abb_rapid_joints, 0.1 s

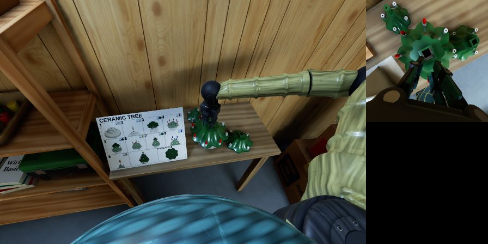R joints 94 65 68 122 74 78 -64, 614 -339 188, 8 -13 -99, -83 -56 0, 24. Torso joints 743. Base. Head -19 49. Camera 124 -27 848, 62 -21 -76, -32 -95 0
MoveAbsJ [94.5,65.1,67.9,122.2,73.6,77.8,-63.9], vmax, fine, tool0;
g_MoveTo 24.0;
Set_torso [742.7];
Set_base [0.0,0.0,0.0];
Set_head [-18.8,49.3];

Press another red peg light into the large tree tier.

MoveAbsJ [94.5,60.0,69.7,116.8,78.5,76.7,-69.8], vmax, fine, tool0;
Set_head [-18.6,49.3];
